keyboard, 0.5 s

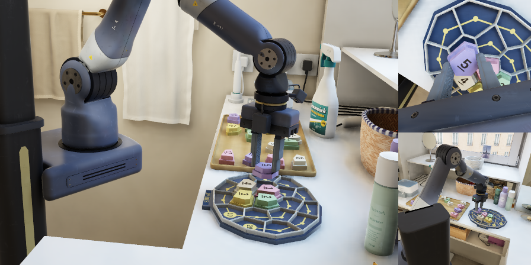R 154 348 933, 0 100 0, 81 0 -58, 36. Base. Camera 414, 1 29 96, 100 -4 0

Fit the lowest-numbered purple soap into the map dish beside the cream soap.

> f1 w2 x5
